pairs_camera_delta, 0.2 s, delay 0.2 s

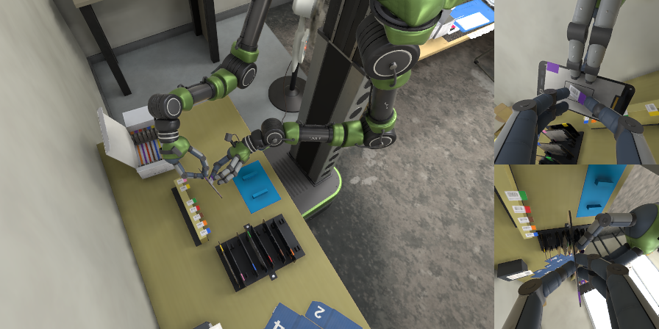R -142 28 1026, 64 65 41, 69 -72 4, 0, tips 0 -8 144, 12 6 146, -12 6 146. L -99 41 1050, -64 70 -31, -58 -17 80, 21, tips 0 19 146, 12 -18 147, -12 -19 147. Base. Camera 1963, 0 -46 -89

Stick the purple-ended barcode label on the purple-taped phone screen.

R: position x=+5 y=-4 z=-1 rotation rx=-6.1 ry=-7.2 rz=-6.6 thumb thumb_x=+0 thumb_y=+17 thumb_z=-9 index index_x=+0 index_y=-15 index_z=-8 middle middle_x=+0 middle_y=-17 middle_z=-9 | L: position x=-1 y=+0 z=+0 rotation rx=+1.4 ry=+2.1 rz=+1.5 grip=+1 thumb thumb_x=+0 thumb_y=+0 thumb_z=+0 index index_x=+0 index_y=+0 index_z=+0 middle middle_x=+0 middle_y=+0 middle_z=+0 | base forward=+0 left=+0 turn_left=+0.0
